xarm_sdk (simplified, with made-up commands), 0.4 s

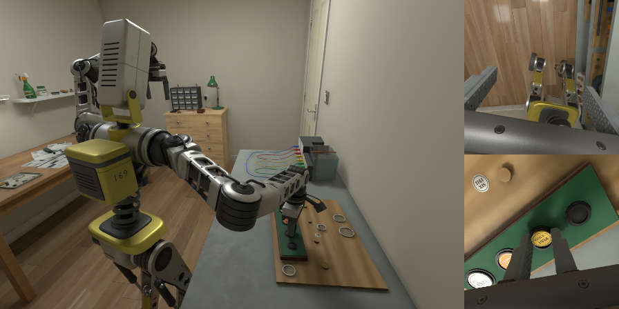R 195 -549 52, 0 0 -100, -100 4 0, 25. L 368 166 453, 0 0 -100, 0 -100 0, 110. Base. Camera -421 -664 591, 81 45 -39, 47 -88 -4
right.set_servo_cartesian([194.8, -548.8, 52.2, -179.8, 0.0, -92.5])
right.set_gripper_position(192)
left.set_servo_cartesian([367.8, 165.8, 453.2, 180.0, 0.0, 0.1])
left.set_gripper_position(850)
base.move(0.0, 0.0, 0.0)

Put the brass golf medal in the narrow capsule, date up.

right.set_servo_cartesian([195.2, -541.6, 46.3, -179.8, 0.1, -92.5])
right.set_gripper_position(110)
left.set_servo_cartesian([367.9, 165.9, 453.2, 180.0, 0.0, 0.1])
base.move(0.0, 0.1, 0.0)
